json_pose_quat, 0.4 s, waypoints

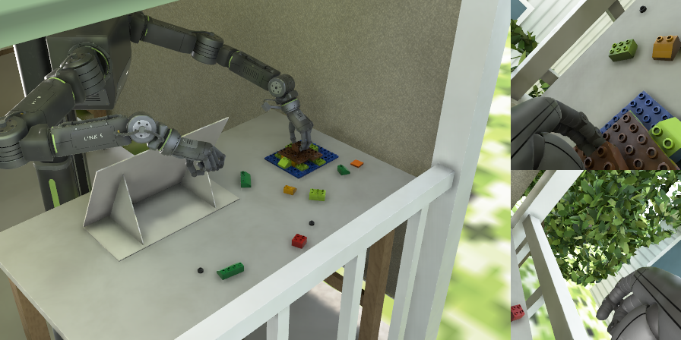R 418 -441 274, 34 0 -94, 94 0 34, 15, tips 14 20 91, 14 59 91, 5 37 62, -8 34 55, -17 33 50. L 658 57 59, 0 1 -100, -69 73 0, 26, tips 12 -19 104, 20 -58 105, 6 -58 105, -8 -36 47, -18 -35 43. Base. Camera 546 -1660 1077, -1 84 -55, 100 2 0
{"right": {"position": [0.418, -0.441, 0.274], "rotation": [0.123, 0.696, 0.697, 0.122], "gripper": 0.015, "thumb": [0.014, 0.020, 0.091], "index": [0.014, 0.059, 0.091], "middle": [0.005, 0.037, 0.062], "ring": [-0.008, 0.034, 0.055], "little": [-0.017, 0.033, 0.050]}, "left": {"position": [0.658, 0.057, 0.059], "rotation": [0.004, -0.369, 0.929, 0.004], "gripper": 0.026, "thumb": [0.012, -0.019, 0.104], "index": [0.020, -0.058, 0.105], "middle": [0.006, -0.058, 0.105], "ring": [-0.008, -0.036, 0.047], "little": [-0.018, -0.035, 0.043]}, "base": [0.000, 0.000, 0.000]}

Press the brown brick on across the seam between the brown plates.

{"right": {"little": [-0.018, 0.033, 0.050]}, "left": {"position": [0.658, 0.057, 0.054], "gripper": 0.011, "thumb": [0.016, -0.049, 0.093], "index": [0.018, -0.043, 0.100], "middle": [0.004, -0.043, 0.099], "ring": [-0.009, -0.035, 0.047]}}
